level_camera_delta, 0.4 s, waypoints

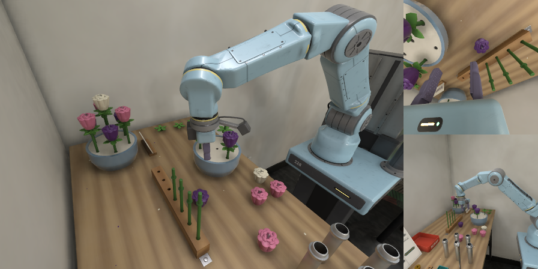R 24 318 399, 10 100 1, 5 1 -100, 58. Base. Camera 482, 2 54 84, 100 -3 0

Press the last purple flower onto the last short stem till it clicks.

R507530472499444502500 B500500500
